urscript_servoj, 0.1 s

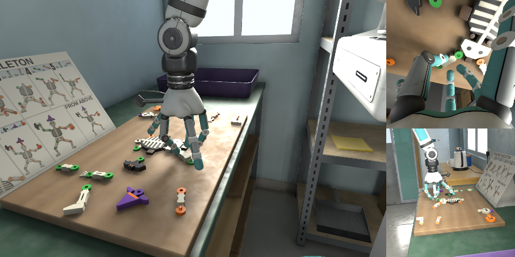R joints -6 35 123 0 22 131, 480 47 54, 0 0 -100, -57 -82 0, 27, tips 0 -22 147, 111 -36 131, 13 17 147, -13 17 147, -112 -36 130. Torso joints 713. Base. Camera 270 527 325, 33 -86 -39, -94 -35 -4
servoj([-0.1087, 0.6089, 2.1492, 0.0008, 0.3811, 2.2860])
rq_move(211)
set_thumb([0.000, -0.022, 0.147])
set_index([0.111, -0.036, 0.131])
set_middle([0.013, 0.017, 0.147])
set_ring([-0.013, 0.017, 0.147])
set_little([-0.112, -0.036, 0.130])
set_torso([0.713])
set_base([0.000, 0.000, 0.0000])

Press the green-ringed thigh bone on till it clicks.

servoj([-0.0458, 0.6214, 2.1247, 0.0014, 0.3953, 2.2245])
rq_move(210)
set_thumb([0.000, -0.021, 0.147])
set_index([0.113, -0.036, 0.129])
set_middle([0.012, 0.017, 0.147])
set_ring([-0.013, 0.018, 0.147])
set_little([-0.112, -0.036, 0.129])
set_base([0.000, 0.000, 0.0001])
